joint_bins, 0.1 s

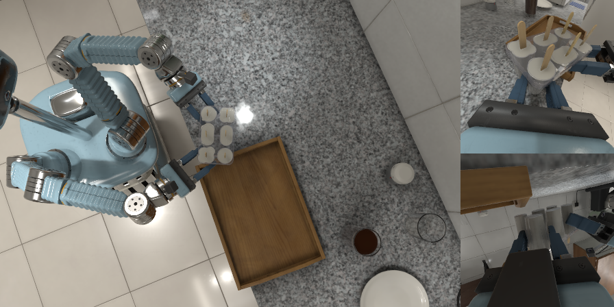R joints -64 50 -11 46 67 55 110, 297 437 998, -29 94 -17, -95 -30 0, 46. L joints 35 -48 -13 100 12 62 140, 188 486 992, 82 30 -50, 35 -94 1, 38. Torso joints 238. Camera 409 459 2004, -10 4 -99, 38 93 0

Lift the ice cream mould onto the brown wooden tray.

130 129 125 126 127 124 131 97 122 136 128 125 131 126 124 77 128
